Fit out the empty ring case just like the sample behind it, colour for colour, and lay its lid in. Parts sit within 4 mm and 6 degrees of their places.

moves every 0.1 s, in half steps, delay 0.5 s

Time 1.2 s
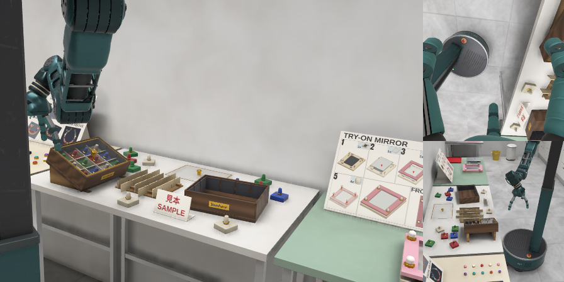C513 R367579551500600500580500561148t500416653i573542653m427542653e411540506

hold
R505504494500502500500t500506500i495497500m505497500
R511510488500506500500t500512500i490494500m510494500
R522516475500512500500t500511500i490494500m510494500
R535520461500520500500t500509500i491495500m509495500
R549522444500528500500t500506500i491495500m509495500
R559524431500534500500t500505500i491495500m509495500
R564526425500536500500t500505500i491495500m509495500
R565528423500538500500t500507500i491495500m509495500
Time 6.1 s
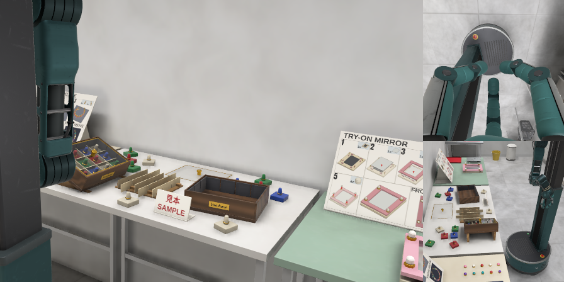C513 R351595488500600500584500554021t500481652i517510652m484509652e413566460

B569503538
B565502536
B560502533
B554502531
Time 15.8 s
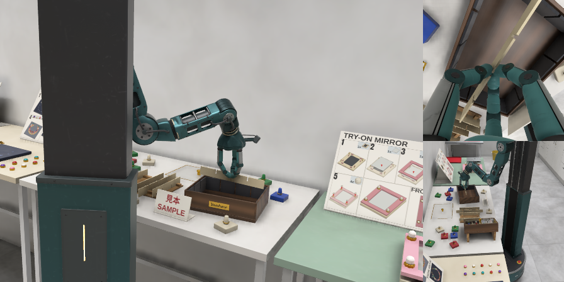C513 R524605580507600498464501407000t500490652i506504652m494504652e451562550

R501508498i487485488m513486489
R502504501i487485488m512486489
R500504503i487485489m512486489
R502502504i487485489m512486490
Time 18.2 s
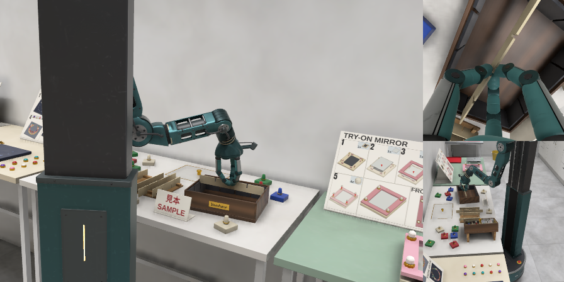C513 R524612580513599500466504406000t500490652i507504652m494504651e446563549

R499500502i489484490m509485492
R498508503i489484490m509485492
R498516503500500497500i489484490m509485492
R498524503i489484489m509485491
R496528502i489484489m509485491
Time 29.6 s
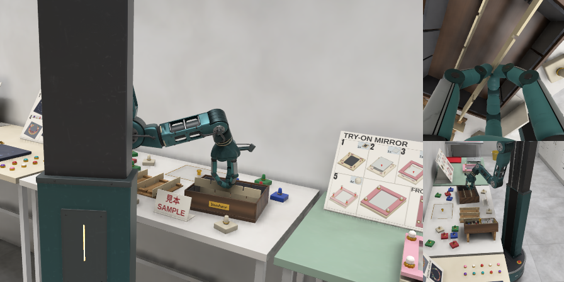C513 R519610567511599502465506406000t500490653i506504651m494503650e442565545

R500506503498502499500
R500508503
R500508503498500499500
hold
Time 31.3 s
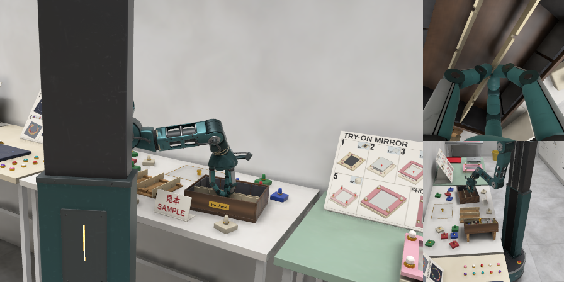C513 R519618567514599500466505406000t500490653i506504651m494504650e439565545

hold
R500498500t500509495i491494494m508495495
Rt500499500i499500500m501500500
R500498500i501500500m499500500
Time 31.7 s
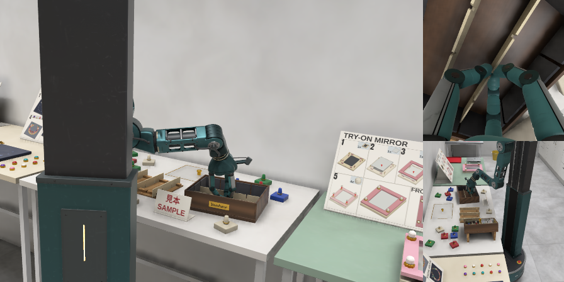C513 R519622567514599500466505406000t500490653i506504651m494504650e439565545

R502494501t500499500i501501500m499501500
R502486501t500499499i502501499m498501499
R502476501t500498499i502501499m498501499
R499456502t500493500i509505500m492505501
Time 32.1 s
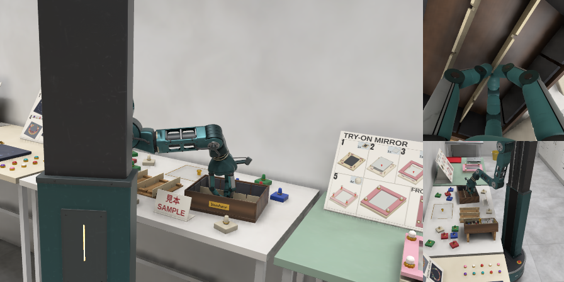C513 R518622567514599500466505406000t500489653i506504651m494504650e439565545

R498438503t500494500i510506501m490506502
R490440507500498500500m491505502
R478454513499496502500i503502501m497502501
R459470524499492504500
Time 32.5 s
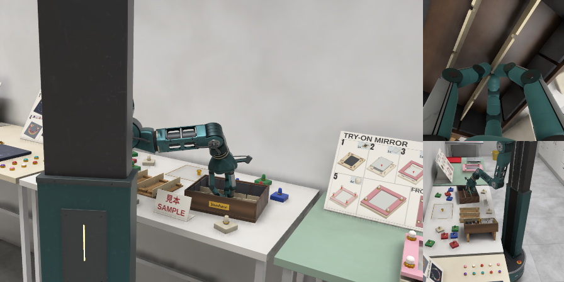C513 R519620566514599500466505406005t500487653i508505651m492505650e439565545

R442482537501488506500i499499500
R429494547501484506500
R419502554500484507500
R413508555500482507500
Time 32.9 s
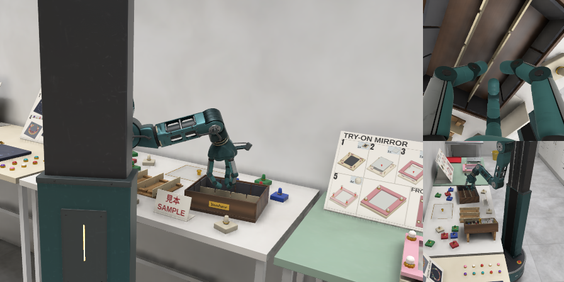C513 R517609568514599500467505406023t500481652i518510652m482510652e439565546

R413514555500482507500
R413520555500482507500
R415522556500482507500
R416526555500484507500
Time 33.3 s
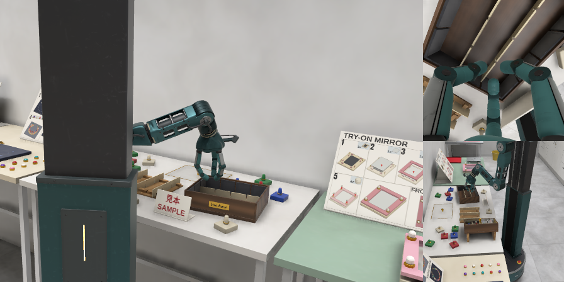C513 R507605574511599501474504404023t500480652i517510652m483510652e433566546

R419528554500484507500
R427532547498486506500
R440530540499488504500
R460528527500492503500
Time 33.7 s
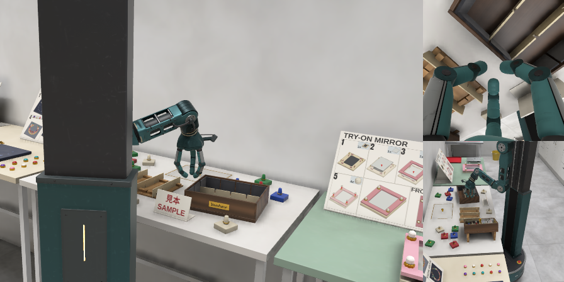C513 R486609588506600501488502401023t500480652i517510652m483510652e423566544

R475522516502494504500
R490512507
hold
R500500500
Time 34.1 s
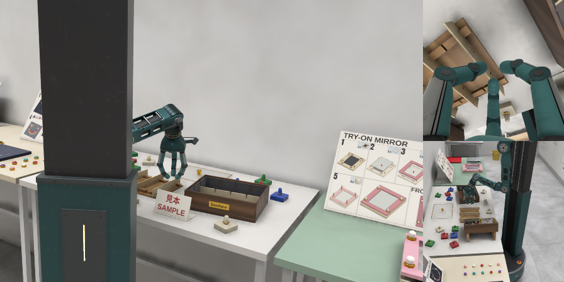C513 R469615598502600499499499400023t500480652i517510652m483510652e418566539

hold
R500502500t500502500i498499500m502499500
R502514501t500505500i496498500m504498500
R503524500
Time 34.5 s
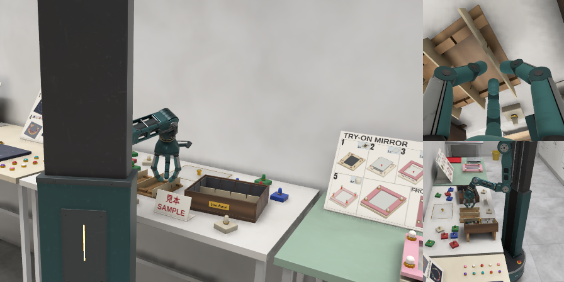C513 R464619601500600500503500400023t500480652i517510652m483510652e418566538

R503522500t500505500i496498500m504498500
R500516500t500505500i496498500m504498500
Rt500505500i496498500m504498500
Rt500505500i496497500m504498500
Rt500505500i495497500m504498500
Rt500499500i500500499m504498500
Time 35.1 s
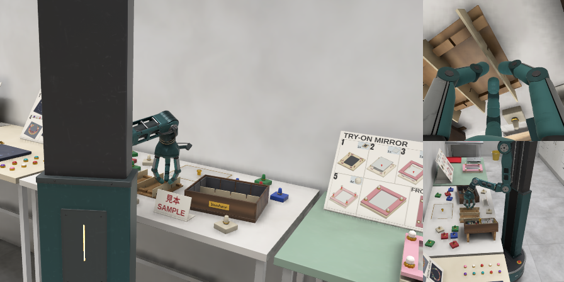C513 R465621602500600500503500400017t500484652i515509652m485509652e418566538

Rt500499499i500500499m505497500
R500498500t500499499m505497500
R500490500t500508497i490494495m507496495
R501480498t500514494i482490490m513492490
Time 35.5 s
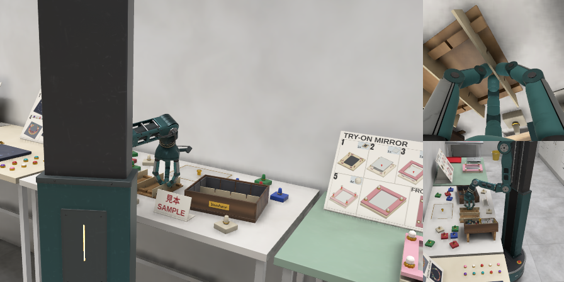C513 R465623602500600500503500400007t500489653i511506653m489506652e418566538

R508472496t500518491i477487485m519489485
R517464490501500498500
R532458484501498498500
R548454476501496498500
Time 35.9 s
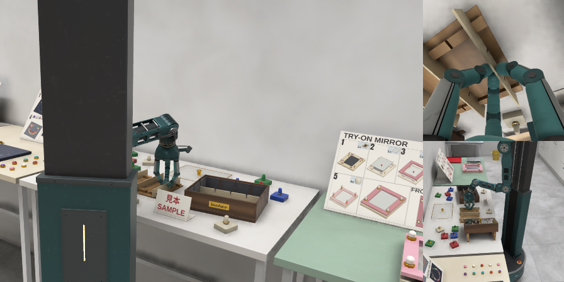C513 R465623601500600500503500400005t500489652i512507653m493504654e418566538

R567454468503494500500
R580456460504492498500
R587460455504492498500
R588466453504492498500
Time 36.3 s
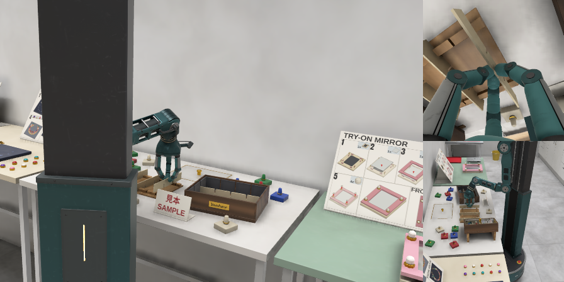C513 R466617600500600500503500400000t500493652i509505652m494504652e418566539

R585476454504492498500
R583486457501492498500
R570498463501492498500
R557506471501494498500
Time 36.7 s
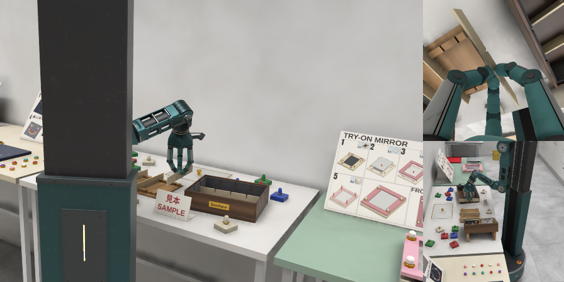C513 R477609595501600503506503400000t500493652i509505652m494503652e424566544

R539512482
R524514488501498498500
hold
R501502498
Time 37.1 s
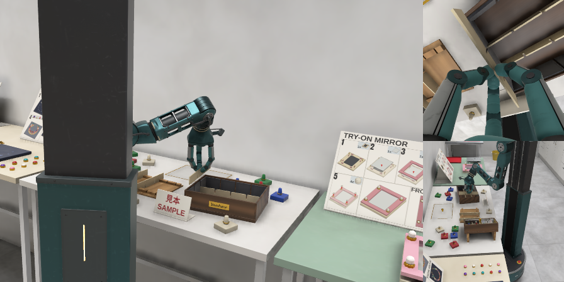C513 R498602584502600507513506401000t500493652i509505652m494503652e437565548

hold
R500500500
hold
R500506500498500496500
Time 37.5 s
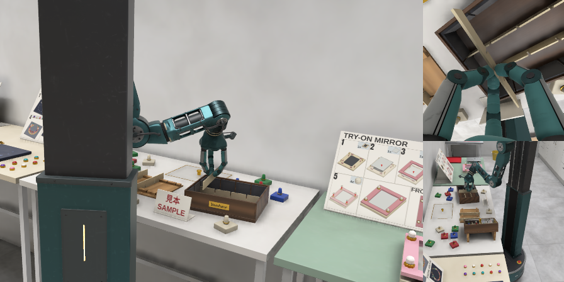C513 R507605580503600508516508402000t500493652i509505652m494503652e445564548

R500512500498500493500
R497512500499500494500
R497510500
R498508499
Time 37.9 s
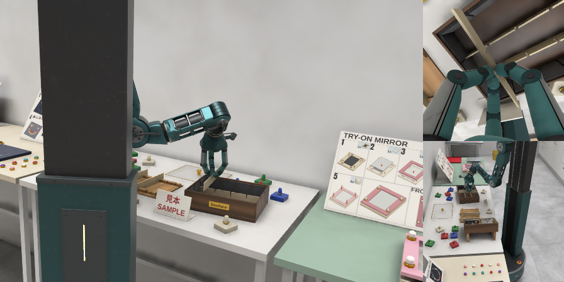C513 R507605580503600508516508402000t500493652i509505652m494503652e445564548

R501506498
R497504500
R496502502
R493502502
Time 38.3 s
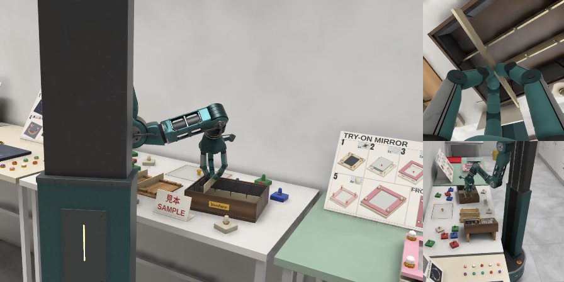C513 R507607579506600507517506402000t500493652i509505652m494503652e443564547

R494502501
R496502499
R498504499
R500506500496500502500
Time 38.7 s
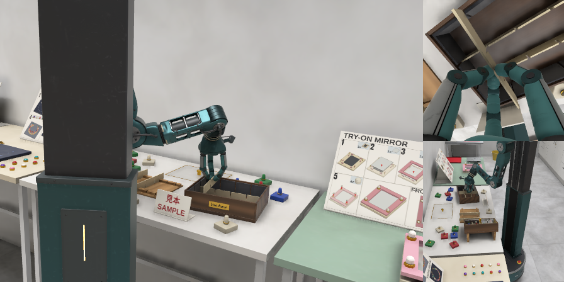C513 R507608579506600507517506402000t500493652i509505652m494503652e442565547

R500508500493500502500
R502508501492500504500
R500508503492500504500
R504506501
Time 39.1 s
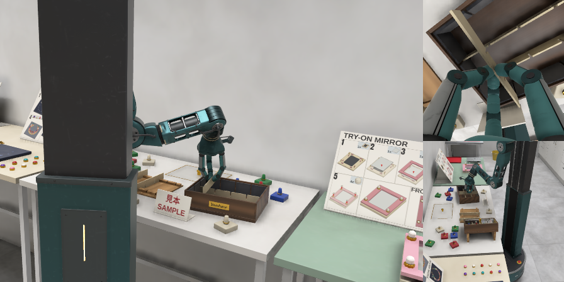C513 R506609580507599507517506402000t500493652i509505652m494503652e441565547

R506504499
R507502498
R507502498
R503502500
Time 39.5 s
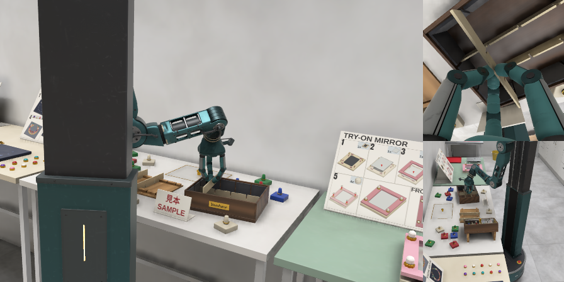C513 R506610580504600503517502401000t500493652i509505652m494503652e442564548

R499504502497500500500
R498508503
R500508503497500500500
hold
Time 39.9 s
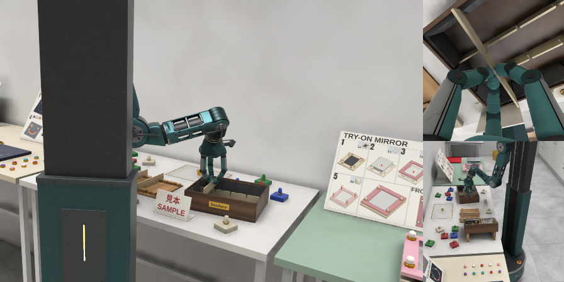C513 R507611579504600502517501401000t500494652i509505652m494503652e444564548

hold
R497500500
hold
R500502500
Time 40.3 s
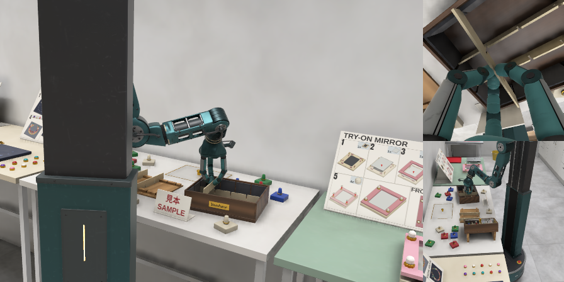C513 R507612580503600500517500401000t500494652i509505652m494503652e444564549

R500508500
R499516502
R499524502
R500526500
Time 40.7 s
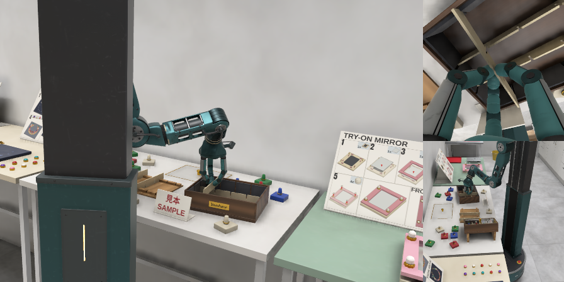C513 R507613580504600500517499401000t500494652i509505652m494503652e444564549

R500526500
R498526499
R498522499
R500516500
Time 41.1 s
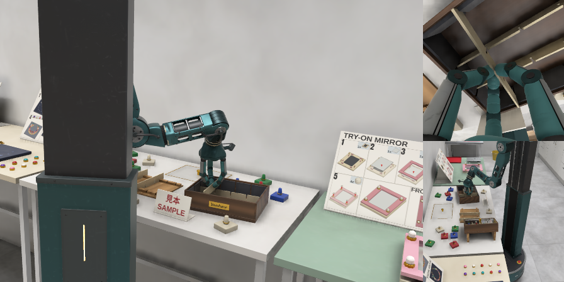C513 R507614580503600500517499401000t500494652i509505652m494503652e444564549

R500508500
hold
hold
Rt500507496i489494494m510494494
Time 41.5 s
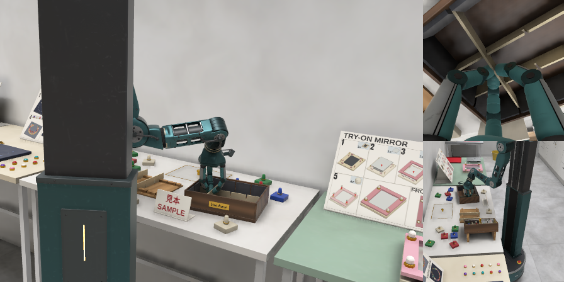C513 R507621580503600500517499401000t500494652i509505652m494503652e443564549

R500498500t500501500i499500500m501500500
Rt500499500i501500500m499500500
R500496500t500499500i501501500m499501500
R500488500t500498499i501501499m498501499
R500476500t500497499i501501499m498501499
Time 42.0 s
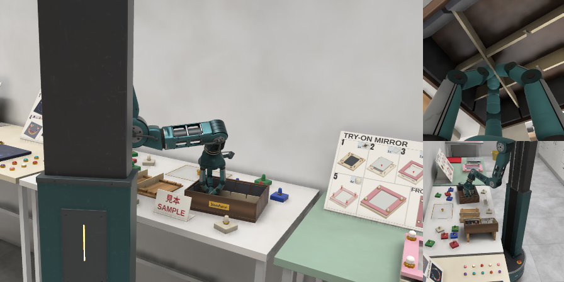C513 R507622580504600500517499401000t500494652i509505652m494503652e443564549

R500456500t500490500i507504499m492505500
R496440502
R486444509499502502500t500493501i504503500m493504501
R471460516i500500501
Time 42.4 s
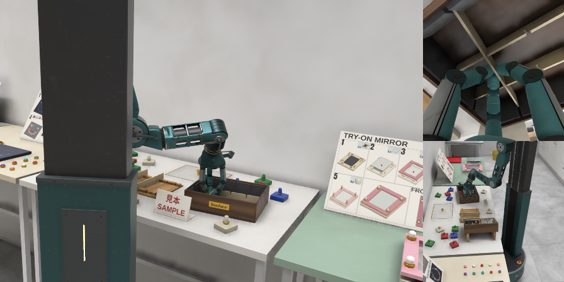C513 R507622580503600500517499401004t500492652i512507653m492504653e443564549

R451480525499504502500
R434492535
R420502543502506501500
R411510545502506501500
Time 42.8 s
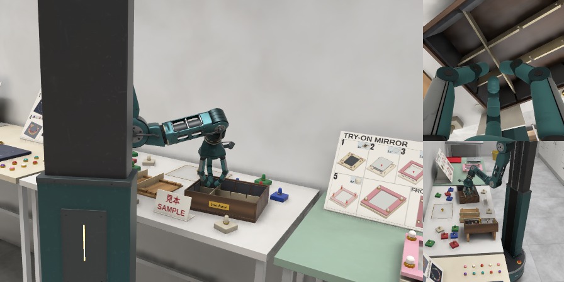C513 R506611580504600500517499401020t500482652i517510652m486508652e443564549

R405516549500506503500
R405518549500506503500
R408520549502508501500
R408520549502508501500
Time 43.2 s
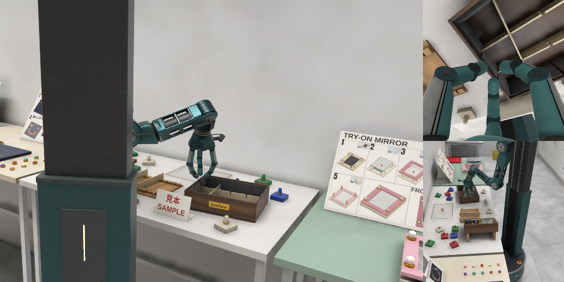C513 R495607586503600499514498401022t500481652i517510653m483510653e437565548

R408520549503506502500
R411522545503506502500
R421522541
R435520533502504501500
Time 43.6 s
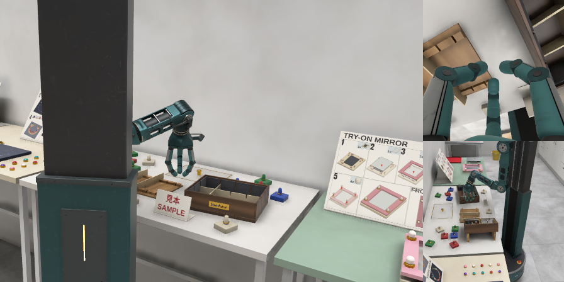C513 R475611597502600499509498400022t500481652i516510653m483510653e424566544

R455516523502504501500
R472514514
R488508506
hold
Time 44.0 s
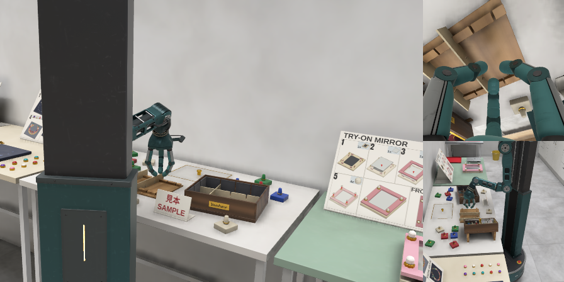C513 R456615607501600499504499400022t500481652i516509653m483510653e418566537

hold
hold
R500514500t500505500i495497500m505497500
R500526500
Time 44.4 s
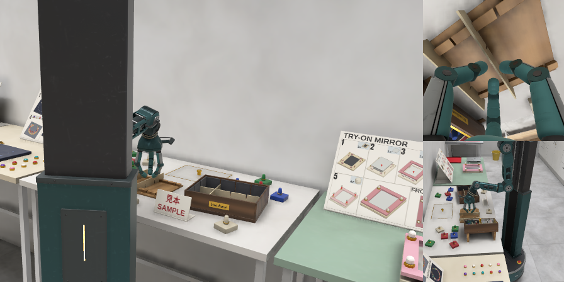C513 R447619611501600500502500400022t500481652i516509653m483510653e420566534

R500524500t500505500i494497500m505497500
R500514500t500505500i494497499m505497499
R500508500t500505500i494497499m505497499
Rt500505500i495497500m505497500
Rt500499500i499500500
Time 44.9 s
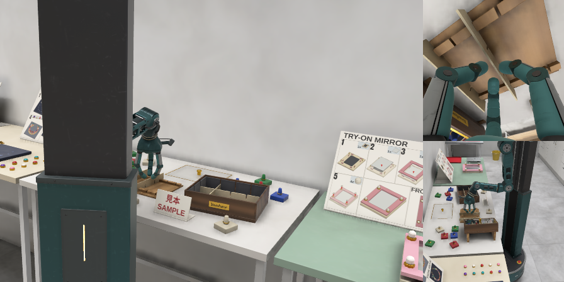C513 R447621611501600500502500400017t500483653i515508653m485509653e419566534

Rm505497500
R500500500t500505498i493496496m505497497
R500498500t500512495i485491491m512493492
R500490500t500517492i478487486m519489486
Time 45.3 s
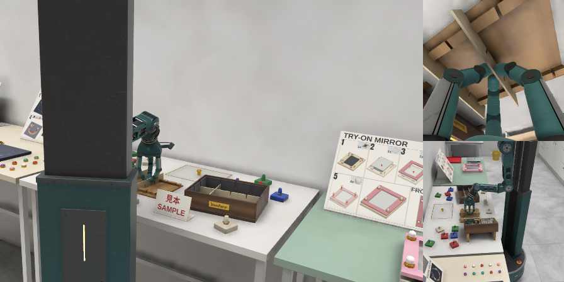C513 R447623611500600500502500400007t500488653i510506653m490506653e419566534

R503482500t500516491i476486484m520488485
R508472496m519489486
R516464492502500501500t500514492i477487484
R535458484502498501500
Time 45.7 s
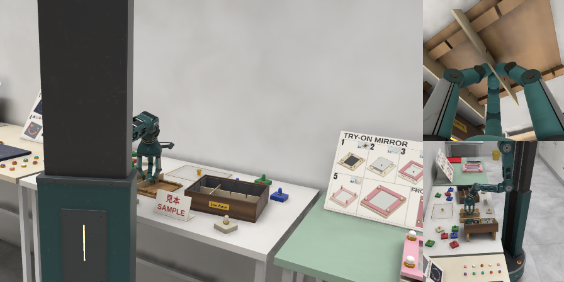C513 R447623611500600500502500400005t500489653i510506654m492505654e419566534

R552458474
R571460466501496498500
R583464460501494498500
R588470456501494498500
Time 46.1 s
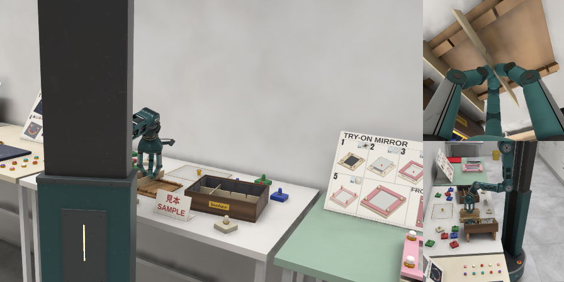C513 R448620611500600500502500400000t500493652i509505653m494504652e419566534

R592476454501496498500
R592482454501496498500
R591484456501496498500
R591486456501494498500
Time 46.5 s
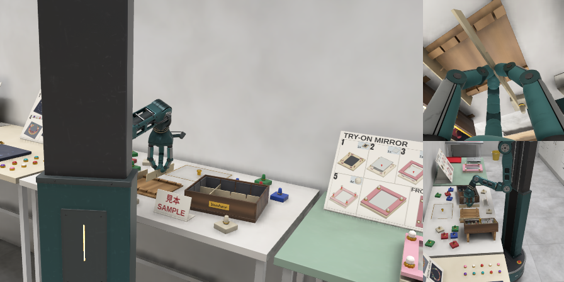C513 R458611606500600502504502400000t500493652i509505653m494504652e418566537

R591488453501494498500
R591490453501496498500
R589492455501496498500
R589494455501496498500
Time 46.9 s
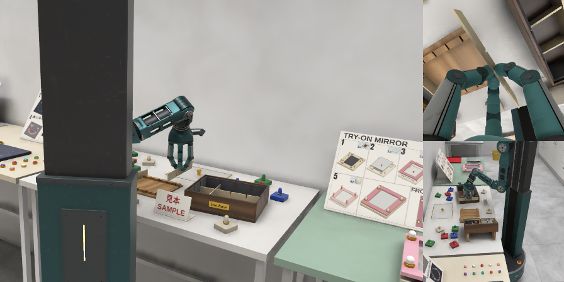C513 R480605595501600504508504400000t500493652i509505653m494504652e424566544

R587498458501496498500
R575504464501496498500
R561510469501496498500
R541514479
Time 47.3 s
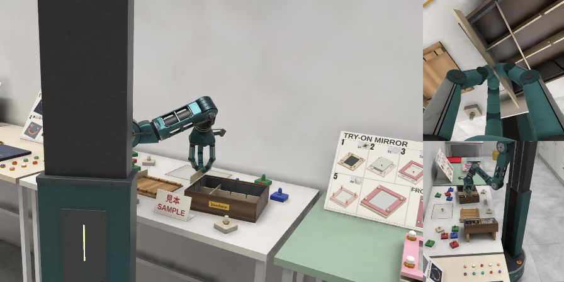C513 R499603585502600506512506401000t500493652i509505653m494504652e437565548

R524514488
R509508494500500497500
R502502497
hold
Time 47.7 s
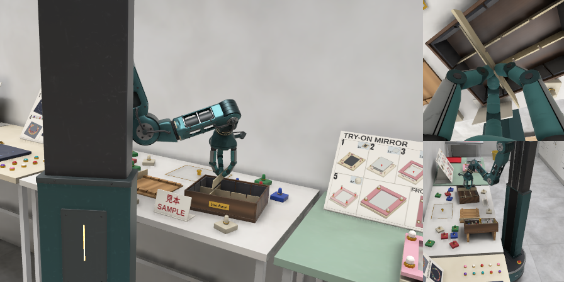C513 R516603577502600508515507401000t500493652i509505653m494504652e452562548

R500500500
hold
R499506502500500493500
R499510502501500486500
